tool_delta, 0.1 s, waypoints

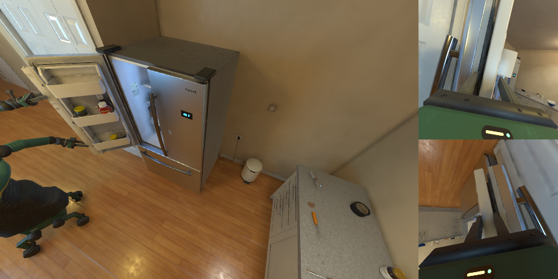R -1194 1204 972, 78 54 31, -37 0 93, 30. L -1190 632 973, 91 -20 37, 38 0 -93, 55. Base. Camera 2131, 6 72 69, 100 -8 0

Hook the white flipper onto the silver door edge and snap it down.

R503501500499500499507 L499504454501500500500 B500499500
